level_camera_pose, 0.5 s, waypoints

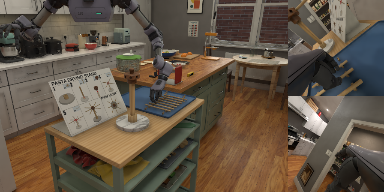R -700 141 1225, 10 78 -62, -9 -61 -79, 96, tips 15 -12 123, 26 105 124, 5 106 125, -16 106 122, -40 102 103. L 73 541 1418, -1 100 0, 61 1 79, 20, tips 15 -29 124, 22 -64 126, 5 -64 125, -11 -40 66, -27 -38 59. Base. Camera 592, 0 34 94, 100 0 0
R325535556510578438491439421096t500500500i500500500m500500500r500500500l500500500 L518635605499600500561501579020t500500500i500500500m500500500r500500500l500500500 B500500500

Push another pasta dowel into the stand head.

L518642605500600500561500580020t500500501
